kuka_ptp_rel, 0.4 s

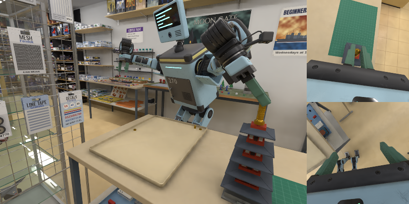R joints 132 60 -76 119 -79 104 -119, 438 -278 314, 17 0 -98, 0 -100 -1, 110. L joints 144 54 -124 46 69 -97 -86, 517 720 299, -21 61 -77, 95 32 0, 15. Torso joints 403. Base. Camera 976 865 386, -58 -78 -25, -81 59 3

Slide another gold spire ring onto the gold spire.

L: PTP_REL {A1 0.43, A2 -0.19, A3 0.15, A4 0.57, A5 -0.08, A6 -0.75, A7 0.35}
L: GRIP(26.8)
